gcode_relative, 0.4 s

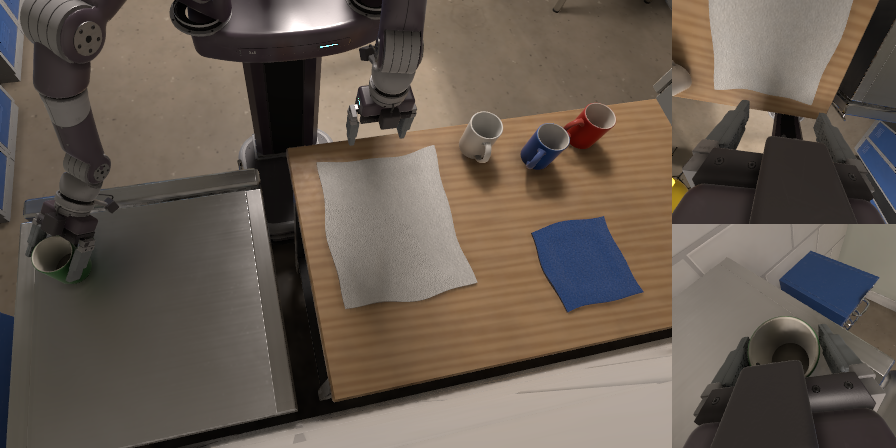R 494 -563 71, 62 -53 -58, -65 -76 0, 94. L 396 119 238, 0 0 -100, 0 -100 0, 94. Camera 875 -118 987, -37 14 -92, 20 98 7

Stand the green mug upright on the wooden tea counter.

T1 G91 G1 X0.1 Y-0.5 Z-0.6 A0.0 B0.0 C0.0 S43.7
